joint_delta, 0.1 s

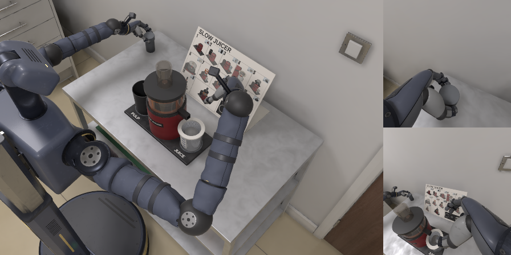R joints 105 86 -68 100 118 -77 35, 453 -366 421, 0 65 -76, 100 0 0, 69, tips 15 5 124, 24 89 125, 6 89 125, -10 40 66, -21 39 60. L joints 65 31 -59 49 52 -36 70, 813 280 89, 40 -53 -75, -80 -60 1, 53, tips 15 -11 124, 24 -78 126, 6 -80 126, -10 -40 66, -22 -39 59. Torso joints 635. Base. Camera -186 -764 1245, 47 36 -80, 62 -79 1

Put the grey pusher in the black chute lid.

R500500500500500500500499t500500500i500500500m501500500r500500500l500500500 L500500500500500500500497t500498500i500504500m500501500r500500500l501500500 B500500500
